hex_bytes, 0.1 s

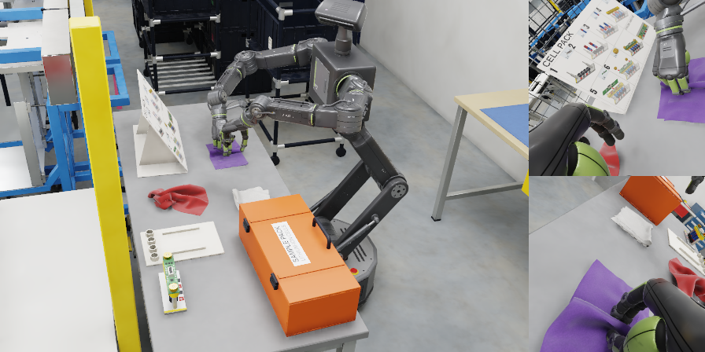R -116 1243 2045, 0 100 -3, 24 -2 -97, 1, tips 16 43 121, 23 59 124, 6 58 124, -10 43 56, -22 42 51. L -71 1080 1824, -3 100 2, 87 3 -50, 44, tips 15 -17 124, 24 -76 125, 6 -77 125, -10 -40 66, -22 -39 59. Base. Camera 1257, 2 55 83, 100 -3 0

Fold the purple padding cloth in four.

7FA80D7CC800800800FFF80080080080080080080080080080080080080080080080080080080080080088B800800800800800800800800800800800800800800800800800800
